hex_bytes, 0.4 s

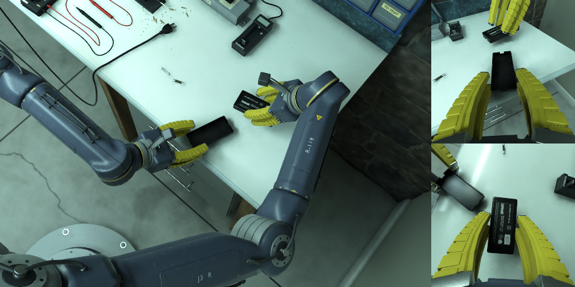R 153 1010 483, -49 83 27, 48 0 88, 51. L -5 1031 398, 77 47 43, 49 1 -87, 51. Camera 1063, 4 94 35, 100 -4 0

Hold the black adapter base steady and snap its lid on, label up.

84B709777A027F95149D38717588EF52680797FA00
